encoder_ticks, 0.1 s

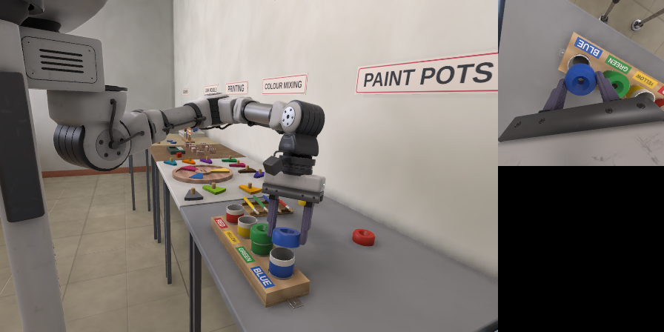R joints -18 100 85 122 71 82 55, 492 -298 882, -18 -7 -98, -37 93 0, 54. Torso joints 559. Base. Camera 97 -594 1130, 67 70 -23, 73 -68 5
1845,3182,3020,3438,2851,2984,2670,54,559,0,0,2048

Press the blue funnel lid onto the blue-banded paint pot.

1845,3180,3021,3436,2850,2984,2673,48,559,0,0,2048
